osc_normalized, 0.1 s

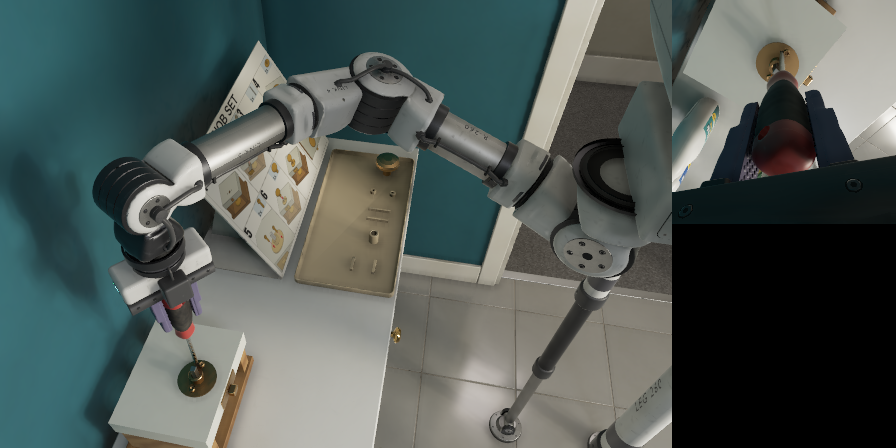R 781 204 281, 1 3 -100, -67 -74 -3, 33. Base. Camera 492 546 926, 13 -63 -76, -98 -19 -1

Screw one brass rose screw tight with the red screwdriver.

[-0.004, -0.004, 0.000, 0.000, 0.004, -0.283, 0.57, 0.000, 0.000, 0.000]
